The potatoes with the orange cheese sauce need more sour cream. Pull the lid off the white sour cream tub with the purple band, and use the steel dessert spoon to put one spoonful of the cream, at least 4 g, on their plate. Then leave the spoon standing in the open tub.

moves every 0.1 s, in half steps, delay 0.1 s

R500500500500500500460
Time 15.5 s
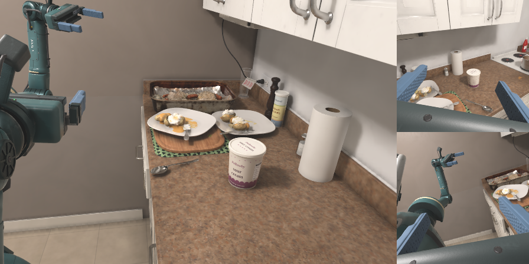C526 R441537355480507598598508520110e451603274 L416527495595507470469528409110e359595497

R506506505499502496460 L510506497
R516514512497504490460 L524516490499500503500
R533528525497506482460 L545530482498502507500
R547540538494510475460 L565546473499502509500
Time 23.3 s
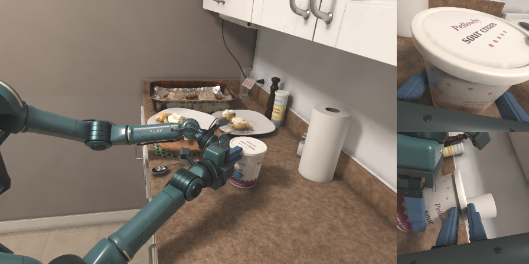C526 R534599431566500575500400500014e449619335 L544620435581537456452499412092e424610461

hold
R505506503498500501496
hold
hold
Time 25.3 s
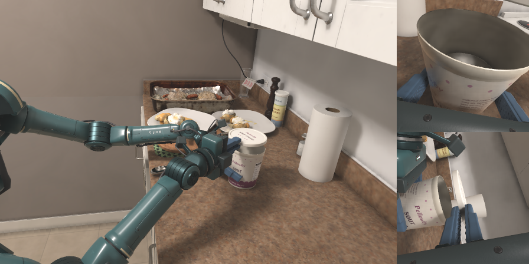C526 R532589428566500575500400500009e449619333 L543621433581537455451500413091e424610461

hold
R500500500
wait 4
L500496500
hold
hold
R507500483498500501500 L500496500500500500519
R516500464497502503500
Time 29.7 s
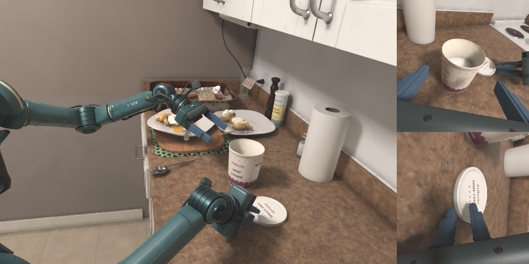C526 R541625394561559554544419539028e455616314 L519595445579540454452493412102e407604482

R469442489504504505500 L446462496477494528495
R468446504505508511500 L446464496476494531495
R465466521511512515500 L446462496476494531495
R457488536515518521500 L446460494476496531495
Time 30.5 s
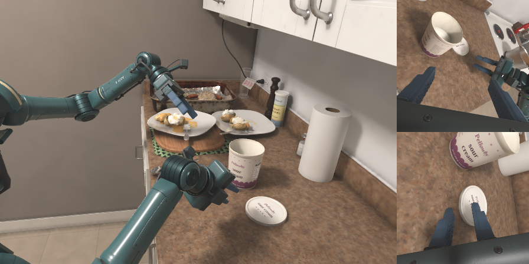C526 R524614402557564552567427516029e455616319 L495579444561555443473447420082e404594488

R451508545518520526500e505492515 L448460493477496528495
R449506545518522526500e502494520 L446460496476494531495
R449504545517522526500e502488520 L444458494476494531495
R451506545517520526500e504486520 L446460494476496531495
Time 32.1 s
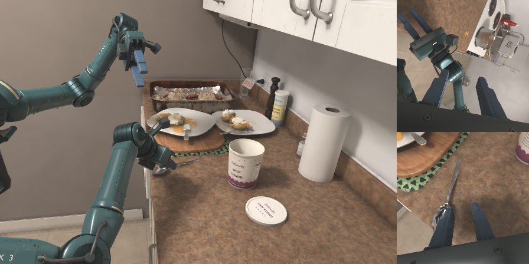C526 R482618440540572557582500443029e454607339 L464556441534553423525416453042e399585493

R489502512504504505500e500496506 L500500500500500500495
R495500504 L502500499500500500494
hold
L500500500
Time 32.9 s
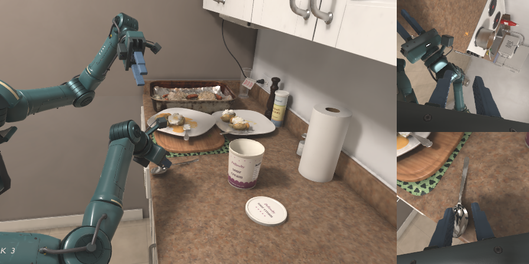C526 R480620444540572557580504440029e454605340 L464555441534553423525416453034e399585493

R504520526e504478511
R505518524e502480514
R503510516501502502500e501486510
R500506508e499494504
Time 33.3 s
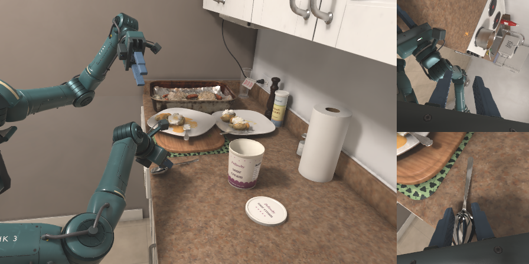C526 R481623449540572557579504439029e455601343 L464555441534553423525416453034e399585493

R501502502
hold
hold
R506506505
R512512511
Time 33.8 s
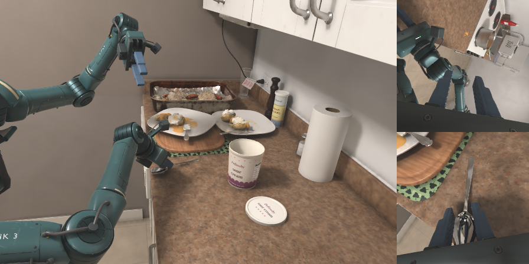C526 R481624449540572557579505439029e455601344 L464555441534553423525416453034e399585493

R517518514
R517520516
R517518514
R514514510e499492509
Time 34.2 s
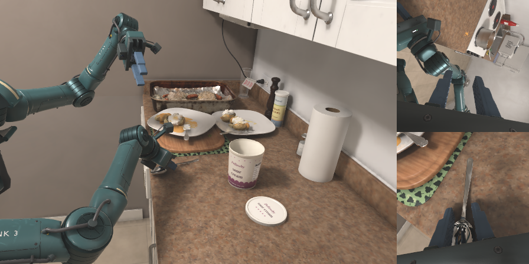C526 R485628452540572557579505439029e453601347 L464555441534553423525416453034e399585493

R508508506e501492504
Re502496499
R503506501500500500472
hold
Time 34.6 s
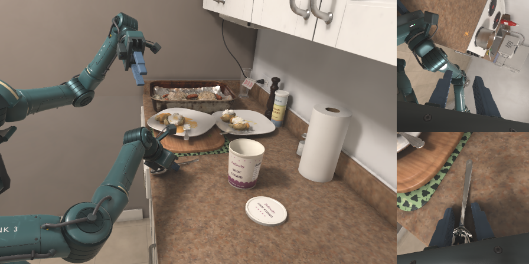C526 R486628453540572557579504439028e454599347 L464555441534553423525416452034e399585493

hold
hold
R499504503500500500500
hold
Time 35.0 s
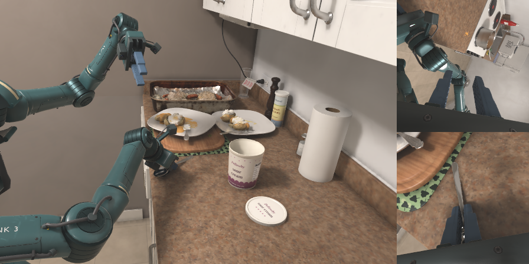C526 R486628453540572557579504439006e454599347 L464555441534553423525416453034e399585493

hold
R498504501
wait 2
R500494500
R500480500
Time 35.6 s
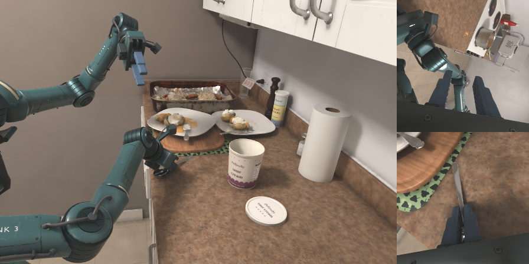C526 R486628453540572557579504439006e454599347 L464555441534553423525416453034e399585493

R498460494504496499500
R498450486506490500500
R497448471510480499500
R496452461516474497500
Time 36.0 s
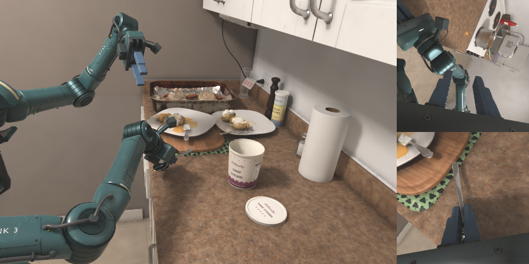C526 R485619450536569563583506445006e457597341 L464555441534553422525415453034e399585493

R496454455518470498500
R494456454518468498500
R493456452518468498500
R493456452518468498500
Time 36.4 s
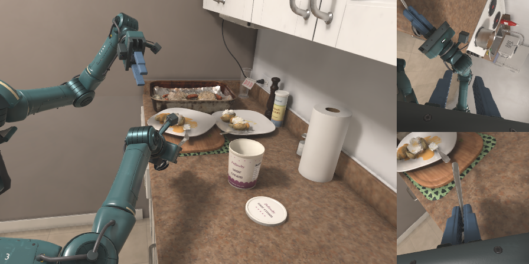C526 R484609440521559578594510467006e462600325 L464555441534553422525415453034e399585493

R495454451518468498500
R493456452518468497500
R493456452518468497500
R493454452518468498500
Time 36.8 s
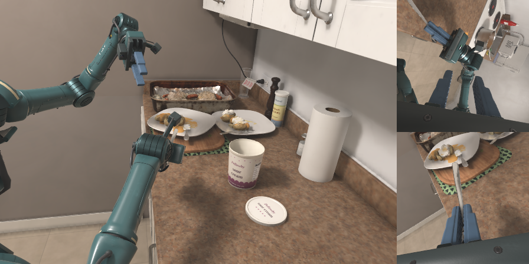C526 R483599429502547588599511492006e462601312 L464555441534553422525416453034e399585493

R493454450518468498500
R493456450518468497500
R493456450518466497500 L504508492
R493456450518466498500 L507516483
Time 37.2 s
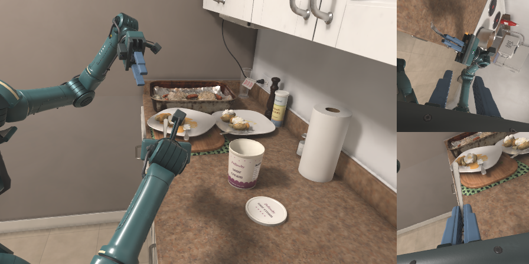C526 R481589418481535591598509517006e461604306 L464556441534553423525415453034e399585493

R492456448518468498500 L513526473
R493458450516470497500 L515532468
R494468462512478498500 L513528473
R497478476510484499500 L509522482
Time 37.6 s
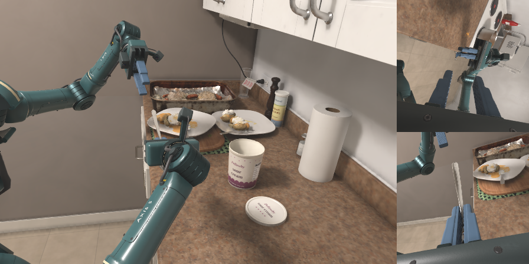C526 R480581408462525589592504538006e461604305 L467562435534553423525416453034e400588492

R498490488 L503510491
R499496498 L501504496
hold
hold
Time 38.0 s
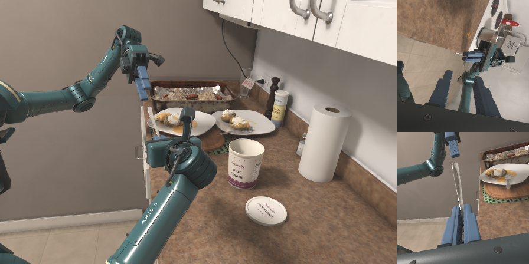C526 R479580406459523588591503542006e461604305 L467563433534553422525415453034e400589492

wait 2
L504504492
L510508484
L514514472
L518520463
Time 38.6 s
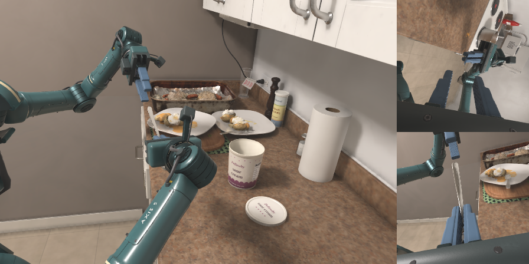C526 R479580406459523588591503542006e461604305 L469564431534553422525415453034e401590491

L517524461
L517524466
L513518473
L509512482
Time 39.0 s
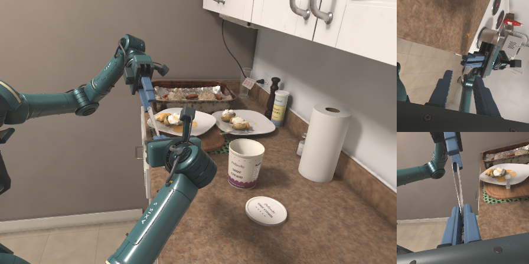C526 R479580406459523588591503542006e461604305 L472569423534553422525415453034e404592488

L503506491
L501502497
hold
hold
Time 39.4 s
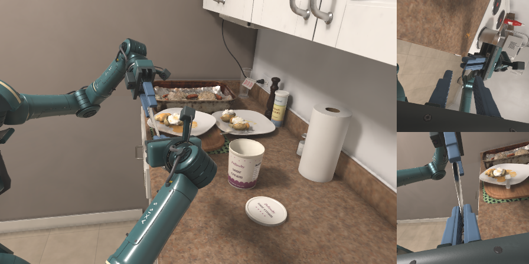C526 R479580406459523588591503542006e461604305 L473570421534553422525415453034e405593488

L500506487
L499510477500500500466
L498508482
hold
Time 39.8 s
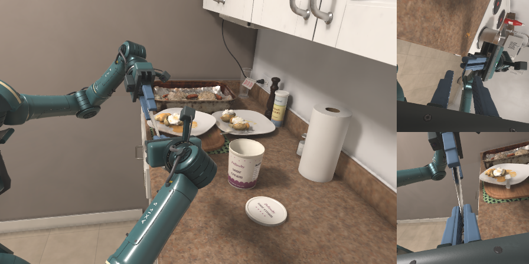C526 R479580406459523588591503542006e461604305 L473572418534553422525415453022e405594488

hold
hold
hold
hold
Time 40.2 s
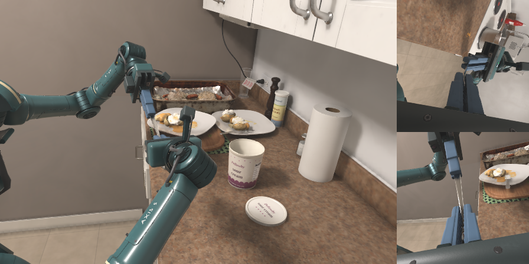C526 R479579406459523588591503541006e461604305 L473572418534554423525416452002e405594488

hold
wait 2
L499496498
hold
hold
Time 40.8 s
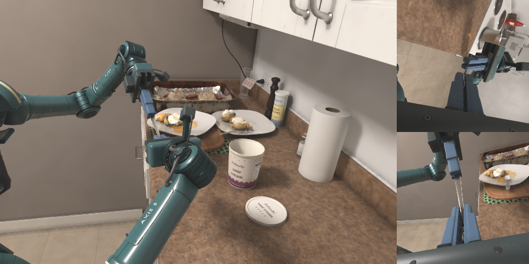C526 R479579406459523588591503541006e461604305 L473572418534554423525416452002e405593488

hold
R498504501497498499524
hold
hold
R500498500500500500500
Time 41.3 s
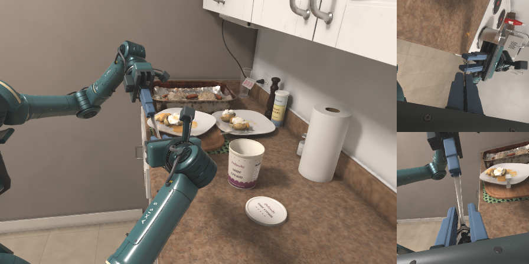C526 R479580406458524588591503542027e461604305 L473572418534553422525415453002e405594487

L500500500
hold
R503500495
R508498487
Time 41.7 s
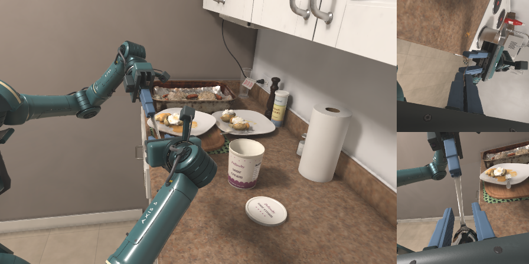C526 R479580406459524588591503542030e461604305 L473572418534553422525415453002e405594487

R514492472
R519488459
R518486450498504501500
R514486445494512500500
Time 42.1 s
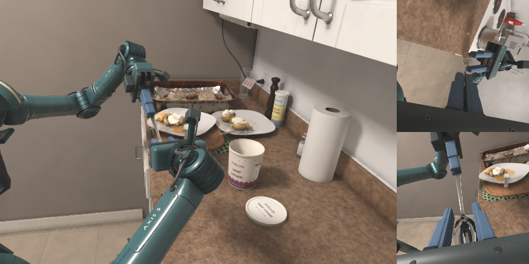C526 R483577398460524588591503541030e461603300 L473572418534553422525415453002e405594487

R504486444489518499500 L506498506502498499500
R495486445485524500500 L517496516503496501500
R492486446482528502500 L535494531506490505500
R492486446482530502500 L554494546510484505500
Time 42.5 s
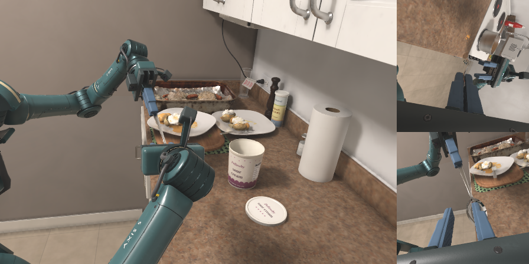C526 R483574386475533591597507524030e459599286 L477571421536556425528417452002e407591487

R492486446482530502500 L565490555511480507500
R490486447482530502500 L570490558511478507500
R492488454485526500500 L571490560513478507500
R494492466489518499500 L573490559513478507500
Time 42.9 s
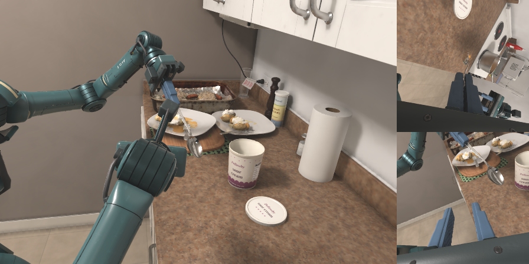C526 R481572375495545589600509501030e454593272 L492569433543564436539423449002e413584484

R496496480494510500500 L575490558513478508500
L576492556513478508500
L575492554511478507500
L575492554511480507500
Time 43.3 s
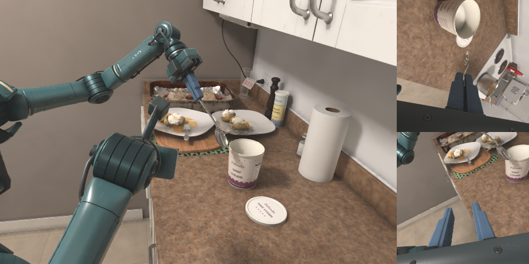C526 R480571372500547588600509496030e453591270 L508567445547572449552431450002e422573478

L565492547510482505500
L548494533509486503500
R500500500 L529498520506492500500
L514498510502496499500
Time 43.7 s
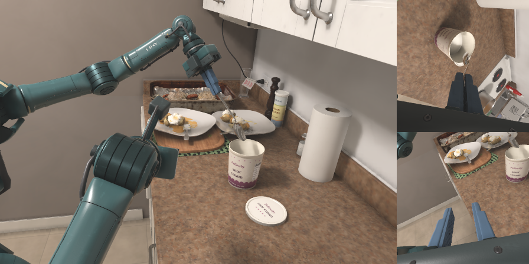C526 R480571372500547588600509496030e453591270 L519566452549577459559436451002e428563469

L503500503
hold
hold
hold
hold
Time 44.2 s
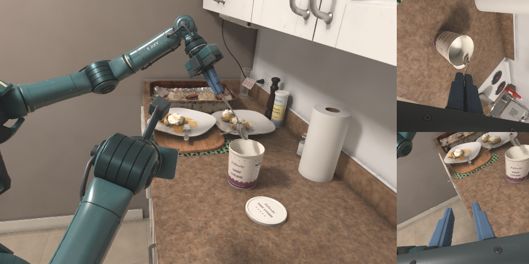C526 R481571372499547588600509496030e453591270 L520566452550577459559436451002e428563469

L501502502
hold
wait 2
L505514494503500503500
L510532491504500505500
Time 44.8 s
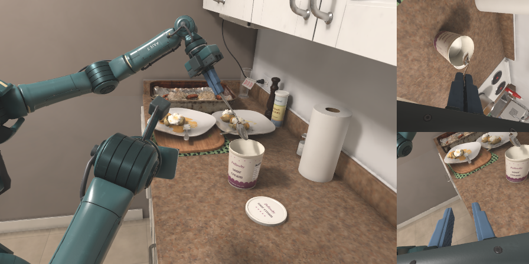C526 R480571372499547588600509496030e453591270 L520567453549577459559436451002e428563469

L515548487507500508500
L517558488509500510500
L519562486510500512500
L518562484510500513500
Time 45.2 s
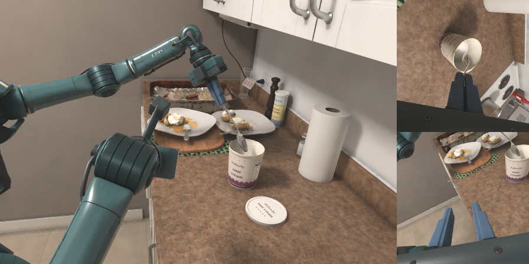C526 R480571372499547588600509496030e453591270 L523577450544582464563443448002e431566465

L519556486511500515500
L517548486513500515500
L513536488512500513500
L512528492507500510500
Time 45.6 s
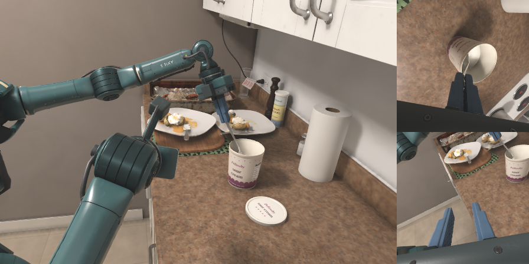C526 R481571372499547588600509496030e453591270 L527589446535589471569455443002e437563454

L513522494500500500500
L509516495492500488500
L503518501485500479500
L497516503479500473500
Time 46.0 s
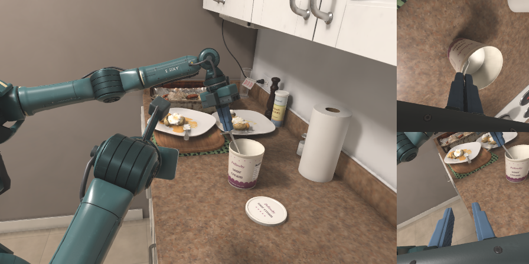C526 R481571372499547588600509496030e453591270 L529594445537588470568452444002e435570459

L489508505476500470500
L481498514473500468500
R500500500 L473494521470500463500
L470496524462502453500e420596558
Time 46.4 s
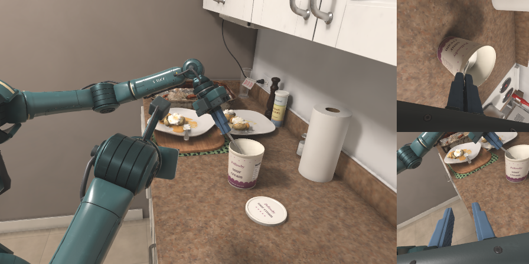C526 R481571372499547588600509496030e453591270 L526595447555570455554429456002e423586475

Re502506506 L471504522458502446500e416608539
L476510516457502442500e423610516
L484508509457502444500e444604488
L491502505459500448500
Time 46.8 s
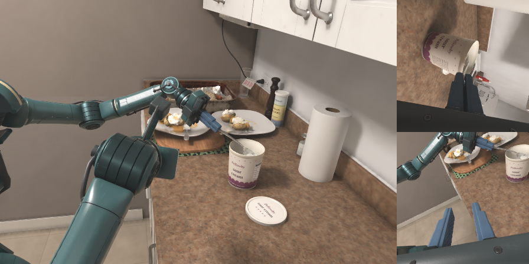C526 R481571372499547588600509496030e453592270 L520596452574526438520403483002e407609479

L495488504467500460500
L499476503479500473500
L500480500490500487500
L499494498496500495500
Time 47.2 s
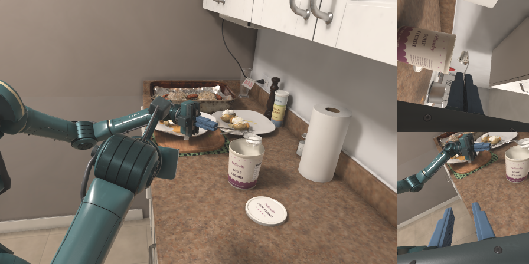C526 R481571372499547588600509496030e453592271 L519592453577492437494400505002e406618473

hold
hold
hold
hold
